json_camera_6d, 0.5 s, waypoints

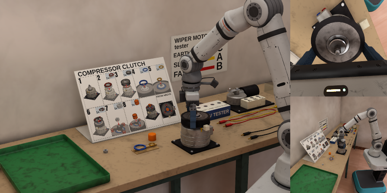R 177 88 1841, 3 95 32, 1 32 -95, 110. Base. Camera 781, -3 -95 -32
{"arm": {"position": [0.177, 0.088, 1.841], "rotation": [1.000, -0.031, 0.000, 0.010, 0.316, -0.949], "gripper": 0.110}, "base": [0.000, 0.000, 0.000]}

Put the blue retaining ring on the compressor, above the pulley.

{"arm": {"position": [0.141, 0.044, 1.816], "rotation": [0.964, -0.169, 0.204, 0.257, 0.413, -0.874], "gripper": 0.110}, "base": [0.000, 0.000, 0.000]}
